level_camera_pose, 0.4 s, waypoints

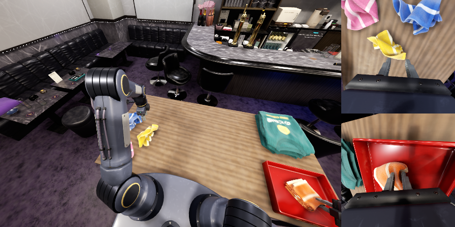R 803 778 27, 9 86 50, -9 50 -86, 19. L -182 627 505, 0 100 0, 6 0 100, 40. Base. Camera 820, 0 76 65, 100 0 0
R701695257509586550491550414019 L454657376500600500506500600040 B500500500

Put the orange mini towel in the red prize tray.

R700693254509586549491550414030 B500501500
